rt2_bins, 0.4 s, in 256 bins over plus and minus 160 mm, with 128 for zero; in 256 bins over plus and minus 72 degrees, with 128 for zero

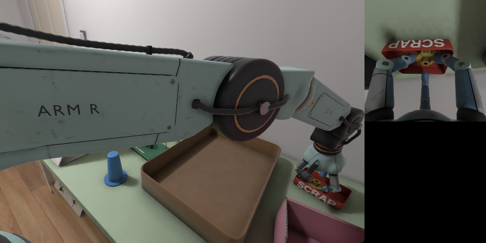R 699 -383 37, 34 -19 -92, 75 64 15, 45, tips 0 -31 146, 24 14 146, -27 15 147. Base. Camera 94 -253 403, 74 52 -43, 61 -79 8

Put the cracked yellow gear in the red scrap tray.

0 119 134 155 128 128 128 170 128 128 128 128 127 128 128 128 128 128 128 128
